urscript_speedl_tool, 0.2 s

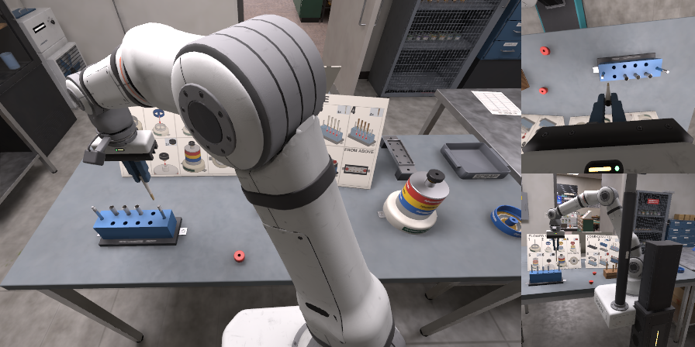R -283 450 407, 1 100 0, -100 1 -2, 10. Base. Camera 684, 0 73 68, 100 0 0

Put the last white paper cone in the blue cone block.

speedl(in_tool([0.003, 0.071, 0.155, 0.00, 0.00, 0.00]), a=5)
rq_move(235)
set_base([0.000, 0.000, 0.00])
